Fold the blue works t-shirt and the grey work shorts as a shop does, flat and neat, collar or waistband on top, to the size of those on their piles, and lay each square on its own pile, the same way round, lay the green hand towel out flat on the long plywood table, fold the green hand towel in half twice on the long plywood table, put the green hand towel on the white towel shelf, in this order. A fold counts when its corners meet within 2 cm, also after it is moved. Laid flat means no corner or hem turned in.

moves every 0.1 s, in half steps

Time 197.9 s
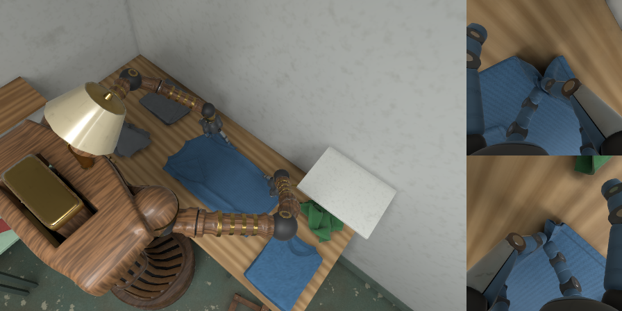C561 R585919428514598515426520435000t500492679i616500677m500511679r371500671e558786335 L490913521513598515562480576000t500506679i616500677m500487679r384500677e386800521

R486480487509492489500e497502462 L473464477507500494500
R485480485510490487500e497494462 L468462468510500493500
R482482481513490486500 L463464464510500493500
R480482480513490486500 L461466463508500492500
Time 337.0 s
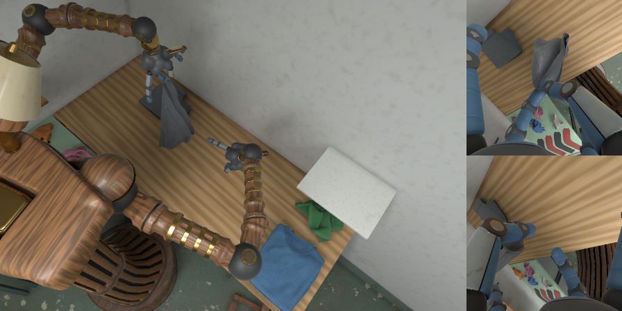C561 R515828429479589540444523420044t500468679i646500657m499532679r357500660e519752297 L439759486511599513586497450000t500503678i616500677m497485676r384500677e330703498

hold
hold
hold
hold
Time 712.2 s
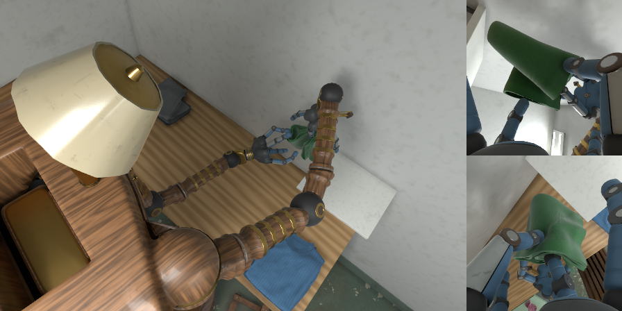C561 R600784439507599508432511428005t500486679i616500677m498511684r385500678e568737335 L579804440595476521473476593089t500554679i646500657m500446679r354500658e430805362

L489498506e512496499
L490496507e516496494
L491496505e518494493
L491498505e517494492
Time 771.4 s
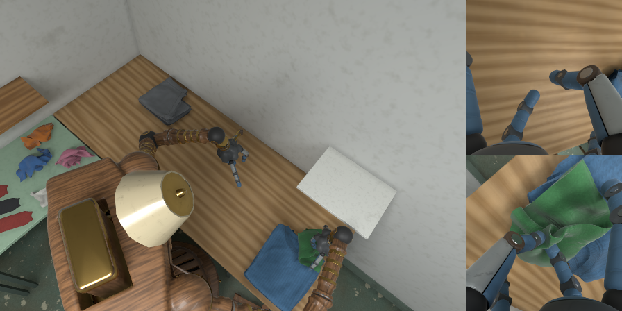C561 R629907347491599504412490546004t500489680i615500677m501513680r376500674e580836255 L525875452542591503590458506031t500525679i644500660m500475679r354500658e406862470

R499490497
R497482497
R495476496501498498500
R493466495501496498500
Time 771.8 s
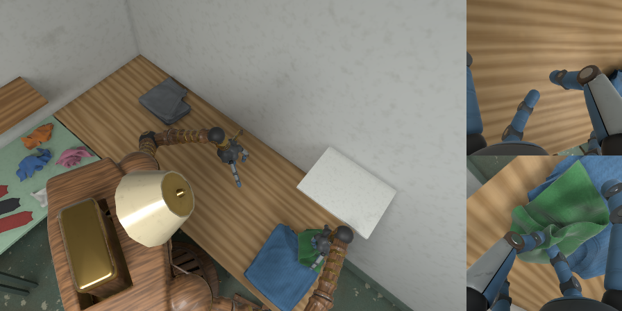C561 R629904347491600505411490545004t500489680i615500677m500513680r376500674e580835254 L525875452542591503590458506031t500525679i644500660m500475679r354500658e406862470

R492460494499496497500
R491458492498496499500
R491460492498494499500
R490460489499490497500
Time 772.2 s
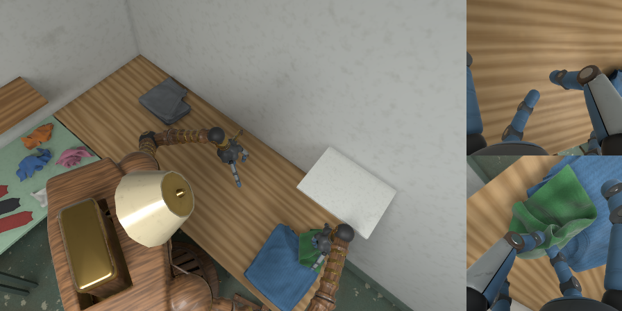C561 R627895345493600503410492542004t500489680i615500677m500513680r376500674e581831252 L525875452542591503590458506031t500525679i644500660m500475679r354500658e406862470

R486460487499486497500
R483460488499486497500
R483460488499486497500
R484460486498486499500
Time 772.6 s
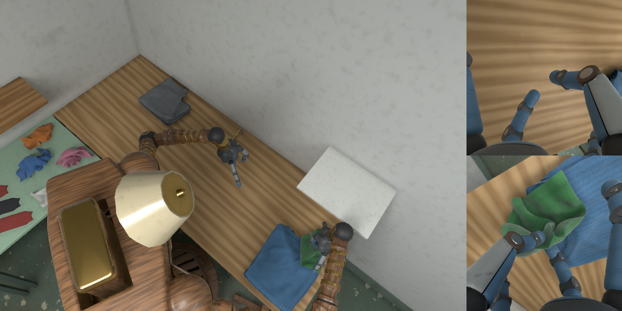C561 R624887343495600502405495532004t500489680i615500677m500513680r376500674e582826248 L525875452542591503590458506031t500525679i644500660m500475679r354500658e406862470

R482462486500486500500e501490492
R483462488501486498500e501488492
R483462488499486497500e506462487
R485460489499484497500e509446489
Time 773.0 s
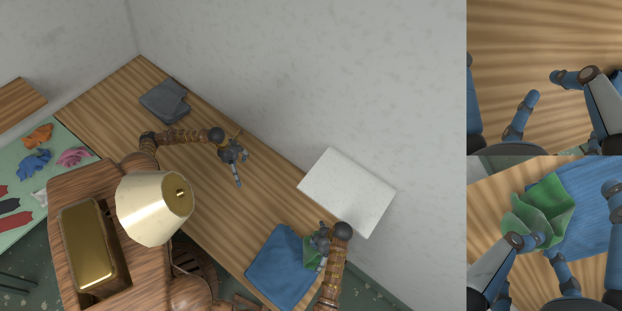C561 R621878340497600501402496522004t500489680i615500677m499513680r376500674e582821244 L525875452542591503590458506031t500525679i644500660m500475679r354500658e407862471

R485460489499482497500e507454490
R486458492499482497500e504470495
R488458493500482500500
R491458492500482500500
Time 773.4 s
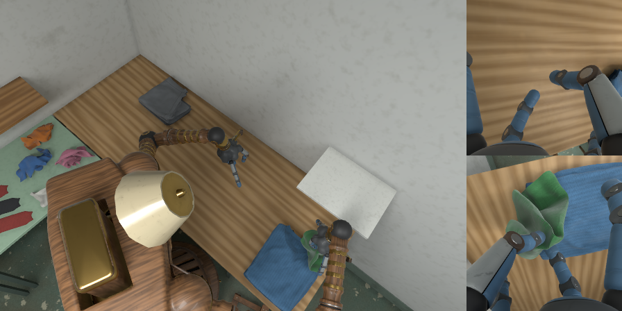C561 R618870339498600500400498508004t500489680i615500677m499513680r376500674e583813241 L525875452542591503590458506031t500525679i644500660m500475679r354500658e407862471

R491460492499482497500e504458495
R490466493499484497500e503452493
R491470496500488500500e503464499
R495480498500492500500e502478501
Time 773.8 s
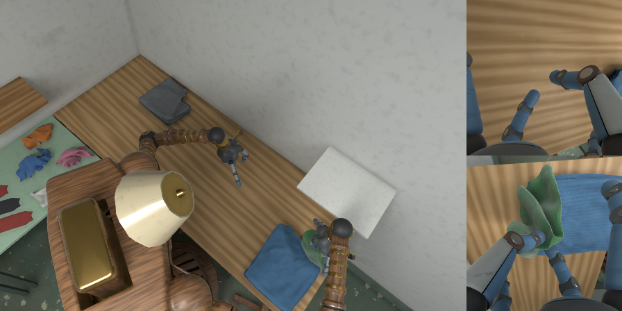C561 R616862337500600500400500496004t500489680i615500677m498513680r376500674e583805239 L525875452542591503590458506031t500525679i644500660m500475679r354500658e406862470

R496490498
R499494497
hold
hold
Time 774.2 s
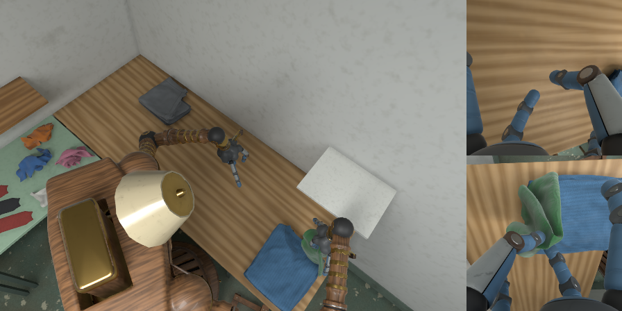C561 R616861337500600500400500494004t500489680i615500677m498513680r376500674e583803239 L525875452542591503590458506031t500525679i644500660m500475679r354500658e407862470

hold
hold
hold
hold
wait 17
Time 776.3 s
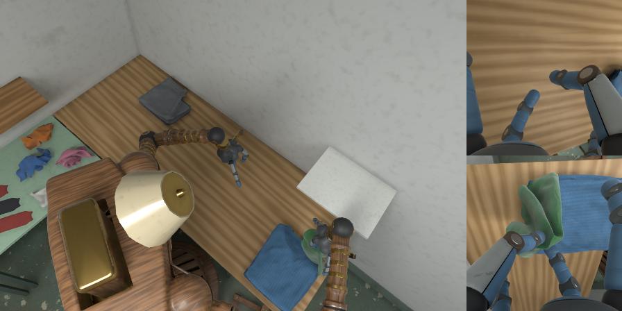C561 R616861337500600500400500494004t500489680i615500677m498513680r376500674e583803239 L525875452542591503590458506031t500525679i644500660m500475679r354500658e406862470

R496496498500496500500
R494490499500494500500
R494484499500490500500
R494478499500484500500
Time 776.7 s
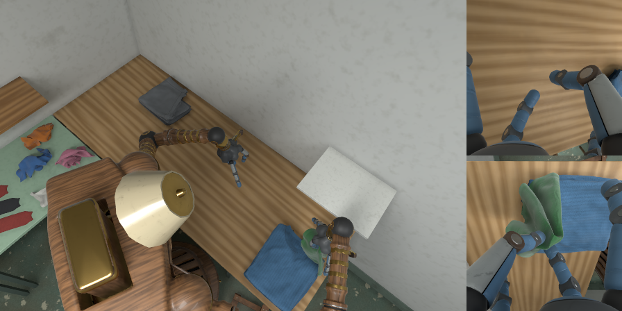C561 R616859337500600500401500490004t500489680i615500677m498513680r376500674e583802239 L525875452542591503590458506031t500525679i644500660m500475679r354500658e406862470

R489470500500478500500
R487462501502476501500
R489460500500474500500e502462501 Le504500502
R489460500500472500500e499446497
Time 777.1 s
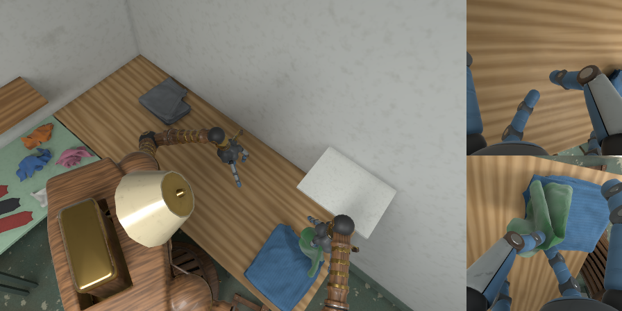C561 R614852338500600500404500471004t500489680i615500677m497513680r376500674e583796239 L525875452542591503590458506031t500525679i644500660m500475679r354500658e406862470

R487460499500472500500e499454502
R487460499500474500500
R489462500500474500500
R489460500500474500500
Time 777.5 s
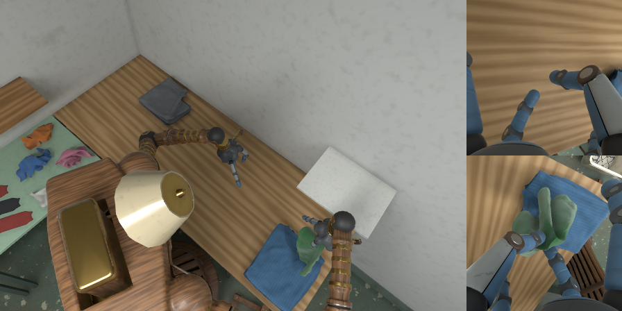C561 R612843338500600500412500452004t500489680i615500677m496512680r376500674e583788238 L525875452542591503590458506031t500525679i644500660m500475679r354500658e406862470

R487462501502474501500e498470504
R487462501500474500500e495450502
R490468498500478500500e496458505
R492474499500482500500e499484506
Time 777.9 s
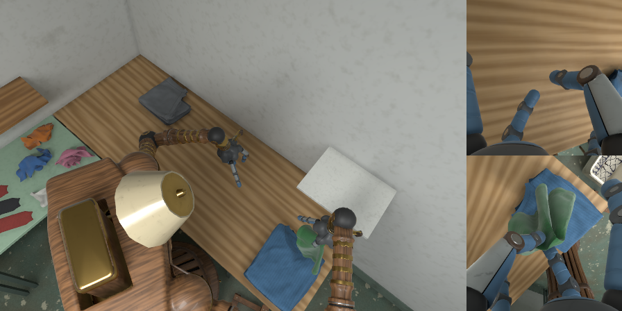C561 R609836338500600500423500436004t500489680i615500677m496512680r376500674e582779238 L525875452542591503590458506030t500525679i644500660m500475679r354500658e407862470

R495482498499488502500e502500505
R496488498500494500500e502500505
R498496499500498500500e502500505
Re502502505
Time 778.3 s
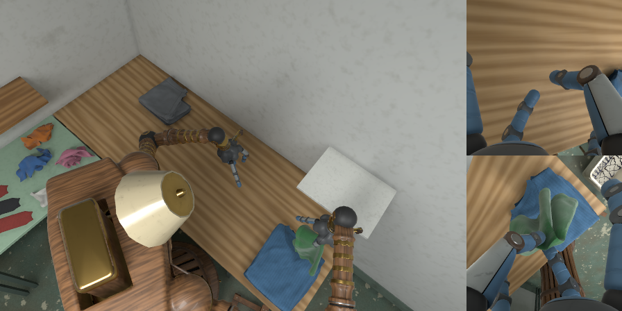C561 R609833338500600500427500431004t500489680i615500677m495512680r376500674e582779238 L525875452542591503590458506031t500525679i644500660m500475679r354500658e406862470

hold
hold
hold
hold
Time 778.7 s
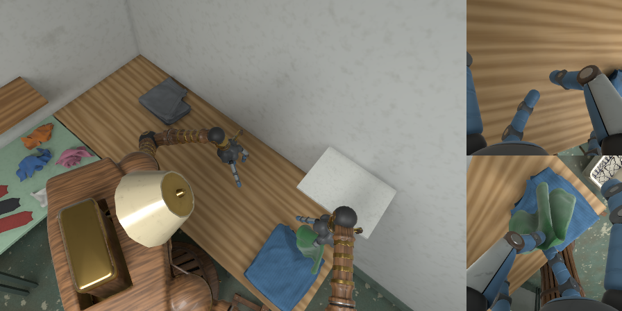C561 R609833338500600500427500431004t500489680i615500677m495512680r376500674e582779239 L525875452542591503590458506031t500525679i644500660m500475679r354500658e406862470

hold
hold
hold
hold
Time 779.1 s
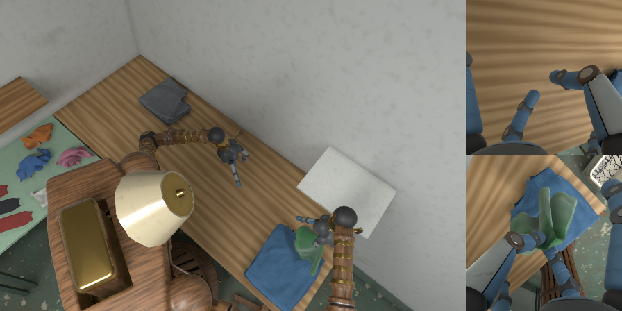C561 R609833338500600500427500431004t500489680i615500677m495512680r376500674e582779239 L525875452542591503590458506031t500525679i644500660m500475679r354500658e406862470

hold
hold
hold
hold
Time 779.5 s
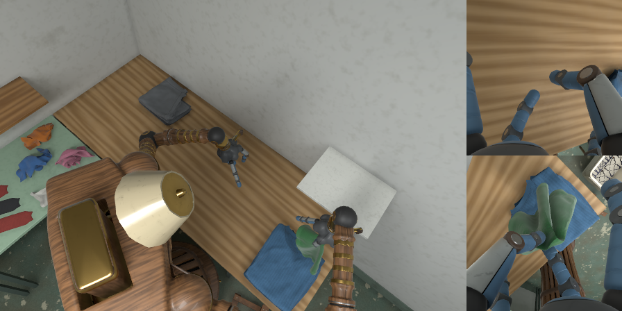C561 R609833338500600500427500431004t500489680i615500677m495512680r376500674e582779239 L525875452542591503590458506031t500525679i644500660m500475679r354500658e406862470

hold
hold
hold
B499500500
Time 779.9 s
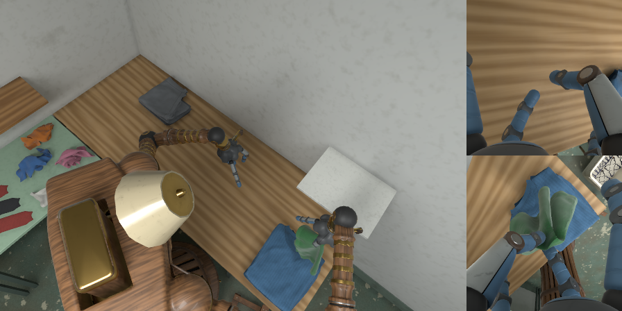C561 R609833338500600500427500431004t500489680i615500677m495512680r376500674e582779239 L525875452542591503590458506031t500525679i644500660m500475679r354500658e406862470

B494499504
B484497512
B472494519
R490492493501498498500 B462491526
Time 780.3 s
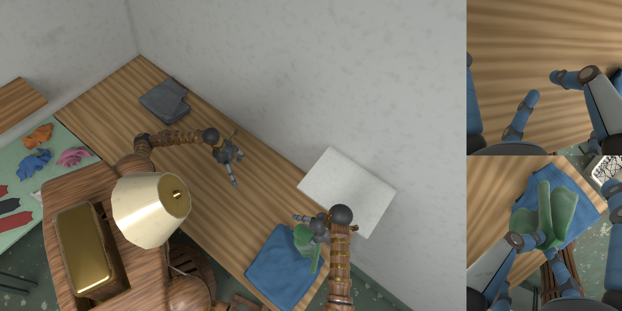C561 R604834341499600500430499429004t500489680i615500677m495512680r376500674e579779239 L516875451542591504590458509031t500525679i644500660m500475679r354500658e396862465

B454489532
B447488536
B442487540
B439486543
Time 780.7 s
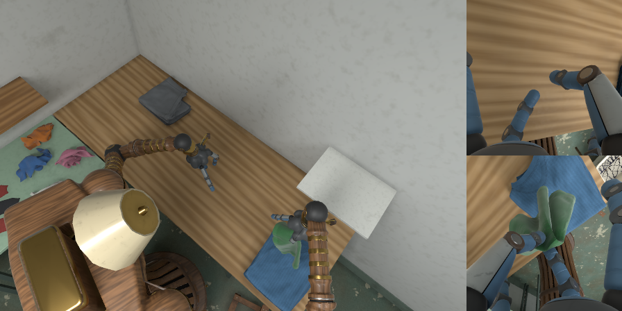C561 R581833343500600500438500421004t500489680i615500677m495512680r376500674e569779240 L482875444542591509589458519031t500525679i644500660m500475679r354500658e362862445

B437485544
B437485544
B440486542
B445487539
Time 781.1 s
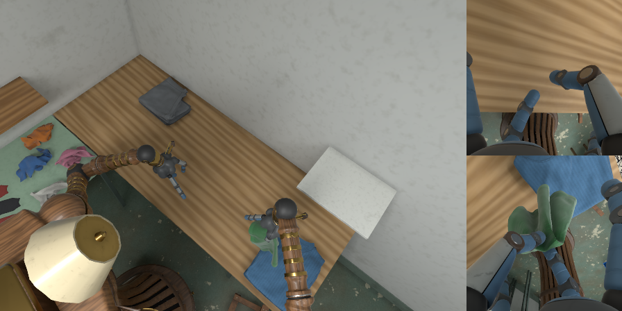C561 R554833344500600500450500414003t500489680i615500677m494512680r376500674e556779241 L443874431540590514585457531031t500525679i644500660m500475679r354500658e324862416

B450488535
B457490530
B467493524
B477495517
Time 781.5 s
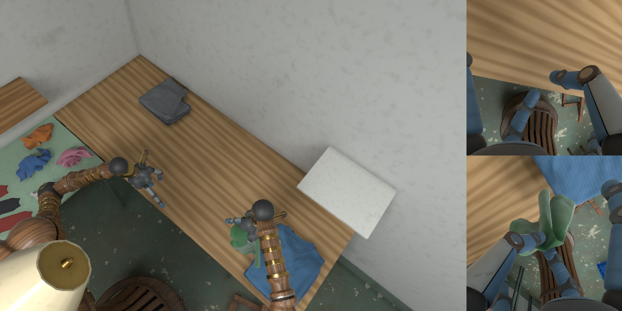C561 R536833343500600500458500409003t500489680i615500677m494512680r376500674e548779241 L417874418539590518582457539031t500525679i644500660m500475679r354500658e300862393

B487497509
hold
hold
hold
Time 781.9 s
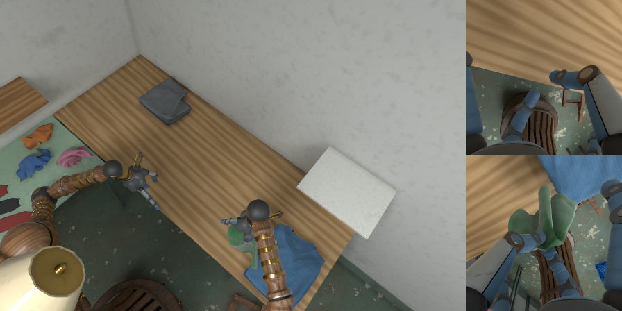C561 R534834343500600500459500409003t500489680i615500677m494512680r376500674e546779241 L413875416538591519581458540031t500525679i644500660m500475679r354500658e297862389

hold
hold
hold
hold
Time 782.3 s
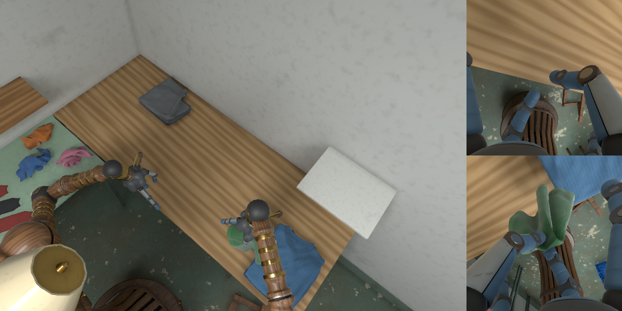C561 R533833343500600500459500409003t500489680i615500677m494512680r376500674e547779240 L413875416538590519581457540031t500525679i644500660m500475679r354500658e296862388

hold
hold
hold
hold
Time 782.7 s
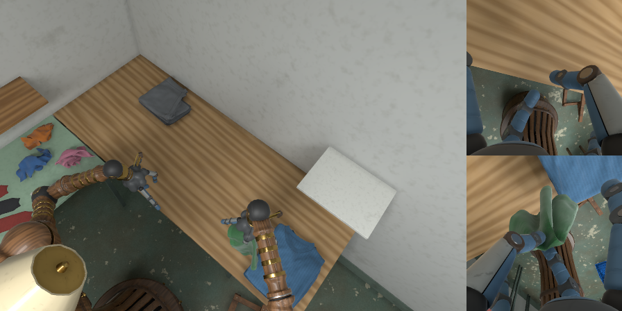C561 R534833343500600500459500409003t500489680i615500677m494512680r376500674e546779240 L413875416538591518581458540031t500525679i644500660m500475679r354500658e296862388

hold
hold
hold
hold
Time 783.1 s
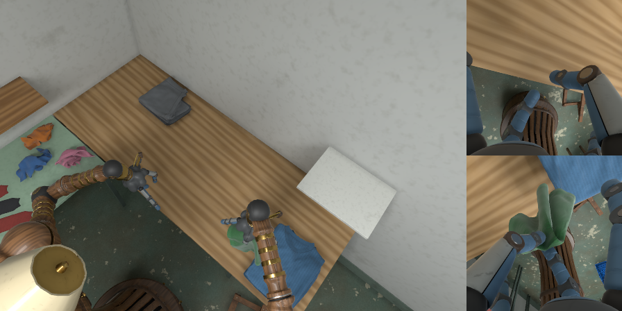C561 R534833343500600500459500409003t500489680i615500677m494512680r376500674e546779240 L413875416538591519581458540031t500525679i644500660m500475679r354500658e296862388

hold
hold
hold
hold
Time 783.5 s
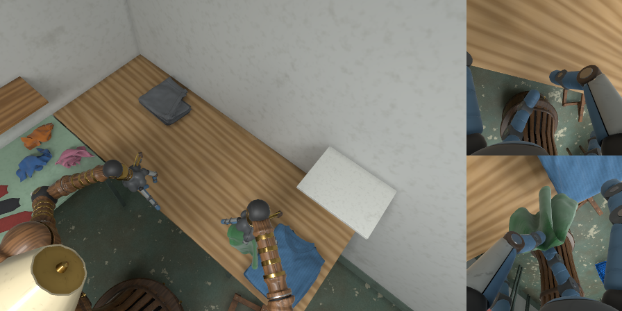C561 R534833343500600500459500409003t500489680i615500677m494512680r376500674e546779240 L413875416538591519581458540031t500525679i644500660m500475679r354500658e296862388

hold
hold
hold
hold
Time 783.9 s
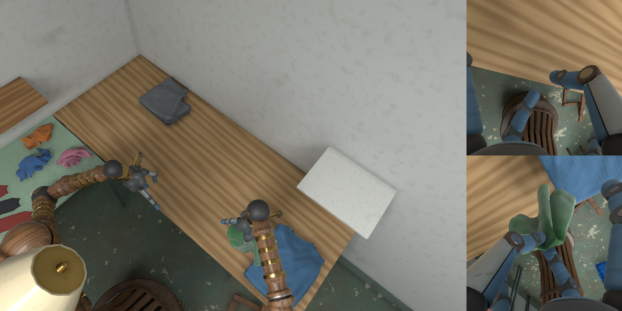C561 R534833343500600500459500409003t500489680i615500677m494512680r376500674e546779240 L413875416538591519581458540031t500525679i644500660m500475679r354500658e296862388

hold
hold
hold
hold
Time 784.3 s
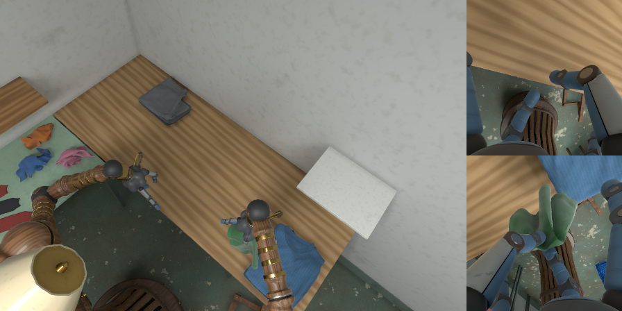C561 R534833343500600500459500409003t500489680i615500677m494512680r376500674e546779240 L413875416538591519581458540031t500525679i644500660m500475679r354500658e296862388

hold
hold
hold
hold
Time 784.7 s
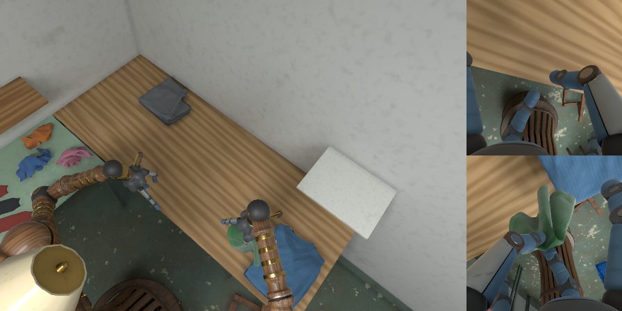C561 R534833343500600500459500409003t500489680i615500677m494512680r376500674e546779240 L413875416538591519581458540031t500525679i644500660m500475679r354500658e296862388

hold
hold
hold
hold
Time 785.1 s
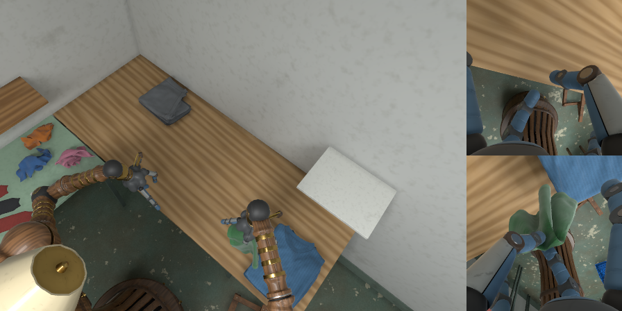C561 R534833343500600500459500409003t500489680i615500677m494512680r376500674e546779240 L413875416538591519581458540031t500525679i644500660m500475679r354500658e296862388

hold
hold
hold
hold
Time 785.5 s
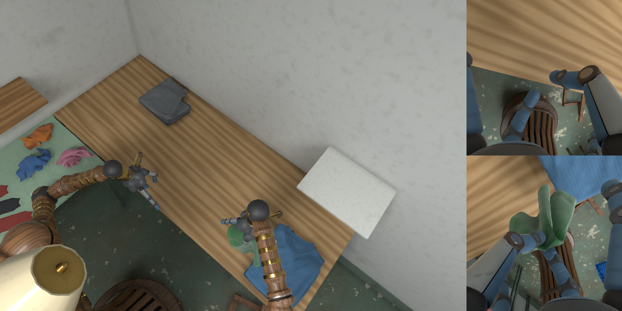C561 R534833343500600500459500409003t500489680i615500677m494512680r376500674e546779240 L413875416538591519581458540031t500525679i644500660m500475679r354500658e296862388

hold
hold
hold
hold
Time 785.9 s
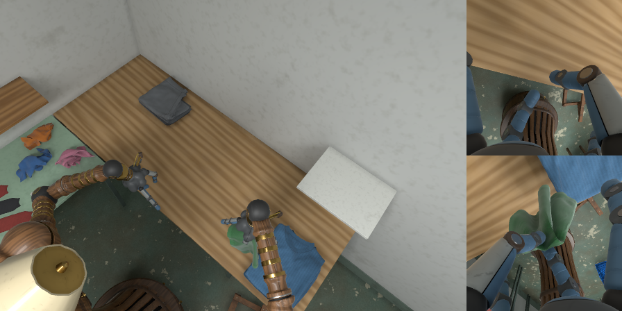C561 R534833343500600500459500409003t500489680i615500677m494512680r376500674e546779240 L413875416538591519581458540031t500525679i644500660m500475679r354500658e296862388

hold
hold
hold
hold
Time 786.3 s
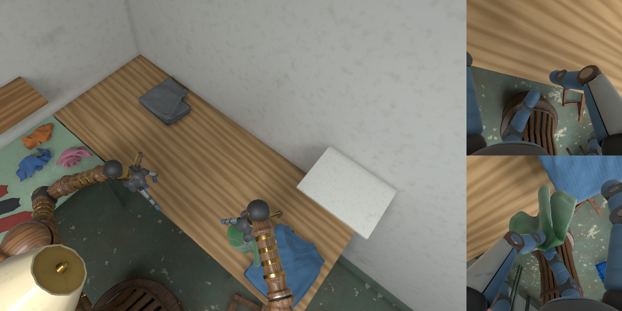C561 R534833343500600500459500409003t500489680i615500677m494512680r376500674e546779240 L413875416538591519581458540031t500525679i644500660m500475679r354500658e296862388

hold
hold
hold
hold
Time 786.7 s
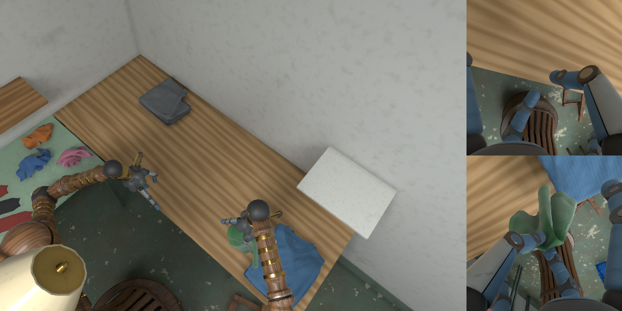C561 R534833343500600500459500409003t500489680i615500677m494512680r376500674e546779240 L413875416538591519581458540031t500525679i644500660m500475679r354500658e296862388

hold
hold
hold
hold
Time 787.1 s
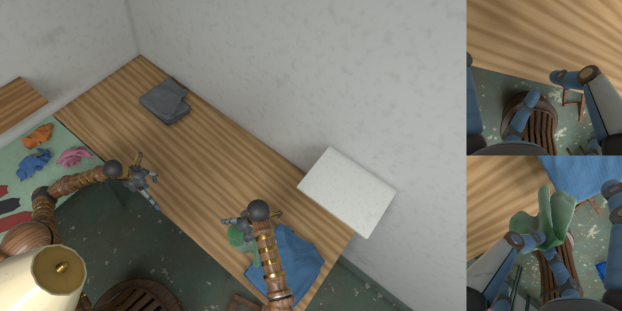C561 R534833343500600500459500409003t500489680i615500677m494512680r376500674e546779240 L413875416538591519581458540031t500525679i644500660m500475679r354500658e296862388

hold
hold
hold
hold
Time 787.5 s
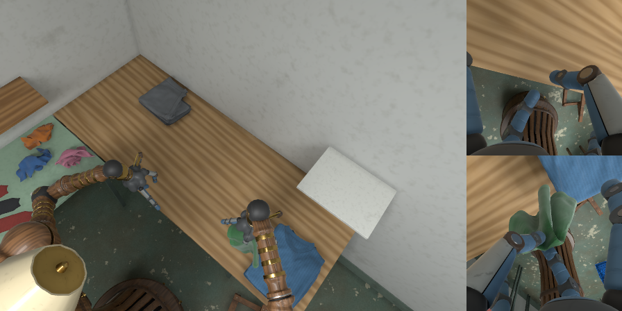C561 R534833343500600500459500409003t500489680i615500677m494512680r376500674e546779240 L413875416538591519581458540031t500525679i644500660m500475679r354500658e296862388

hold
hold
hold
hold
R499498497500498500500 L498498499
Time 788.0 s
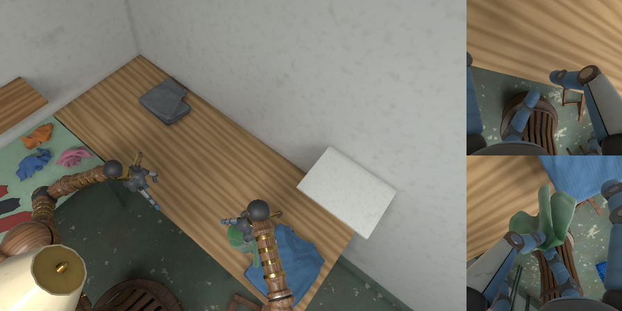C561 R534833343500600500459500409003t500489680i615500677m494512680r376500674e546779240 L413875416538591519581458540031t500525679i644500660m500475679r354500658e296862388

R496500498500494500500 L497498501
R494502499500490500500 L496498505500502500500
R491504500500484500500 L497498507
R488506503500478500500 L496498509500502500500
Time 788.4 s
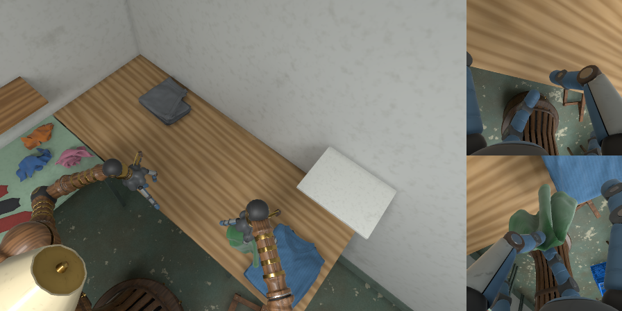C561 R533834343500600500467500406003t500489680i615500677m494512680r376500674e547779241 L412875418538591518582458539031t500525679i644500660m500475679r354500658e296861389

R488508503500474500500 L494498513500504500500
R488510503500474500500 L494498515500504500500
R486510503500474500500 L494500515500504500500
R486510503502474501500 L494498515
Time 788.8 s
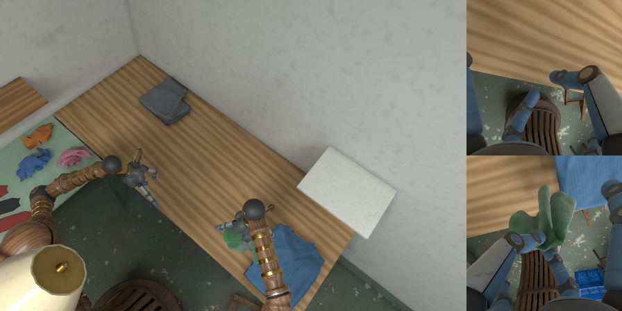C561 R530837344500600500486500401003t500489680i615500677m493512680r376500674e547781242 L411875421539591517583458537031t500525679i644500660m500475679r354500658e295860389

R487510501502472501500 L494498515501504498500
R487512499500472500500 L494498515
R487512499500474500500 L494498515500504500500
R489514500500474500500 L494498515
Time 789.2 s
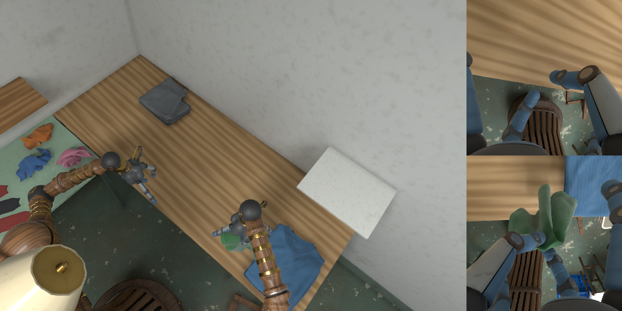C561 R527839345500600500507500400003t500489680i615500677m493512680r376500674e547784243 L410875425540591516584458535031t500525679i644500660m500475679r354500658e293859389

R490514498500474500500 L493498516502504501500
R489516495500472500500 L493498516
R489518495502472501500 L493496516500504500500
R490518493502474501500 L492498518500504500500
